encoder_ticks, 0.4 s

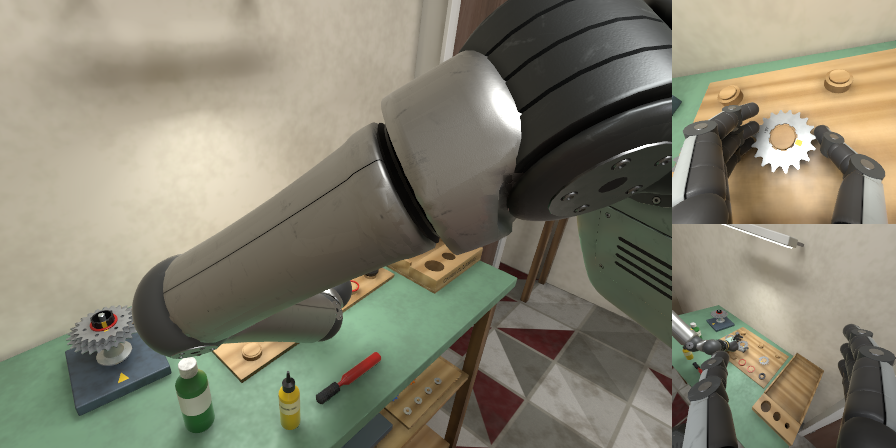R joints 40 52 -4 133 -66 2 164, 512 -112 537, 51 81 -28, 85 -43 31, 126, tips 0 -75 145, 23 74 147, 0 74 147, -23 74 147. L joints 32 50 -84 92 41 -63 150, 587 382 38, 72 44 -53, 39 -89 -22, 64, tips 0 45 145, 23 -37 147, 0 -36 147, -23 -43 147. Torso joints 859. Base. Camera -116 427 603, 84 -24 -49, -27 -96 2
2507,2636,2001,3564,1299,2065,3919,126,0,-75,145,23,74,147,0,74,147,-23,74,147,2410,2613,1087,3096,2515,1333,3756,64,0,45,145,23,-37,147,0,-36,147,-23,-43,147,859,0,0,2048

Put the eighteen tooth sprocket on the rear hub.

2506,2637,2001,3564,1299,2065,3919,126,0,-75,145,23,74,147,0,74,147,-23,74,147,2412,2620,1090,3111,2517,1326,3748,48,0,40,144,23,-36,147,0,-36,147,-23,-37,146,859,0,0,2048
